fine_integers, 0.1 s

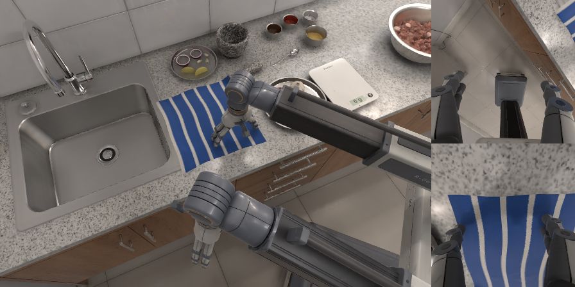R 706 -202 26, 0 -1 -100, 71 70 0, 126, tips 0 -75 146, 12 74 147, -12 74 147. L 642 144 180, 0 0 -100, 0 -100 0, 126, tips 0 75 145, 12 -74 147, -12 -74 147. Camera 578 261 858, 19 -43 -88, -93 -37 -1
70611,-20168,2631,12107,28927,-53,12610,0,-7489,14558,1152,7364,14673,-1151,7364,14674,64153,14399,18033,-31412,-7,30,12610,0,7515,14544,1151,-7409,14652,-1152,-7409,14653

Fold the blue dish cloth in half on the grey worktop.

70577,-20242,2084,12114,28923,-52,12610,0,-7487,14560,1152,7360,14675,-1151,7360,14675,64168,14403,18026,-31413,-6,15,12610,0,7515,14544,1152,-7409,14653,-1151,-7409,14653
